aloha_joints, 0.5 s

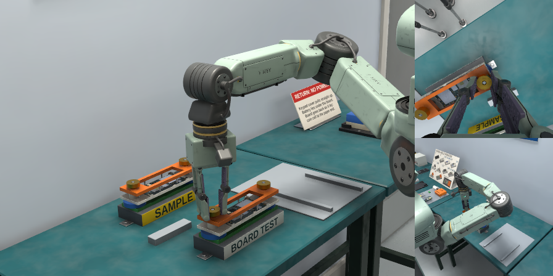R joints 31 109 -77 121 -68 91 -61, 553 218 98, 0 0 -100, 44 90 0, 27. Torso joints 585. Base. Camera -220 976 616, 68 -66 -33, -71 -71 -4
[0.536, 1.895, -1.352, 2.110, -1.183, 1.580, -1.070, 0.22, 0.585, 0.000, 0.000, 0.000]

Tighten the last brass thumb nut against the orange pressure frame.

[0.534, 1.900, -1.353, 2.112, -1.183, 1.578, 0.138, 0.14, 0.585, 0.000, 0.000, 0.000]
